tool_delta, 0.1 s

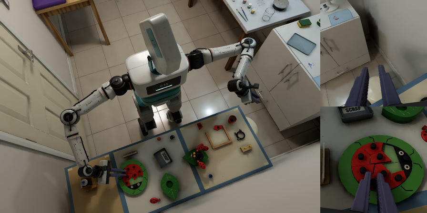R -267 1298 86, 64 77 1, 2 0 -100, 13. L 558 1110 497, 74 67 -1, -2 0 -100, 21. Base. Camera 1339, -3 92 38, 100 3 0

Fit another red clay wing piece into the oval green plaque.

R498500501500500500487 L500500500 B500500500
